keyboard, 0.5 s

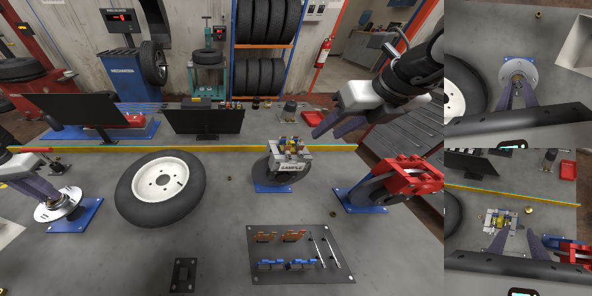R 290 249 326, 0 91 42, 100 0 1, 50. L -555 438 243, 1 100 0, -98 1 -22, 23. Base. Head 0 43. Camera 1378, 0 68 73, 100 0 0

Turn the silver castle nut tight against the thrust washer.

L> a1 q11 z11
